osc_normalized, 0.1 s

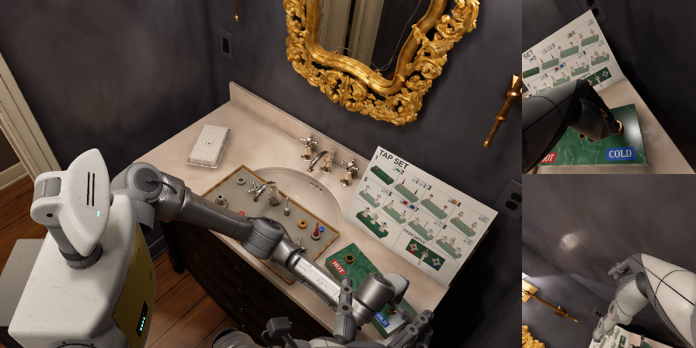R 582 -147 688, 50 85 -13, 86 -51 -3, 104, tips 9 -10 133, 25 112 135, 7 113 135, -11 113 131. L 793 131 91, 13 -7 -99, -63 -77 -3, 0, tips 17 -38 134, 17 -61 135, 7 -48 67, -11 -47 60. Base. Camera 402 -435 1288, -1 67 -74, 100 0 -1

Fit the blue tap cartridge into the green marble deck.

[0.000, 0.000, 0.000, 0.000, 0.000, 0.000, -1.00, 0.000, 0.000, 0.000, 0.000, 0.000, 0.000, 0.000, 0.000, 0.000, 0.000, 0.000, 0.000, 0.000, 0.001, -0.013, 0.000, 0.000, 0.000, 1.00, 0.000, 0.000, 0.000, 0.000, 0.000, 0.000, 0.000, 0.000, 0.000, 0.000, 0.000, 0.000, 0.000, 0.000, 0.000]
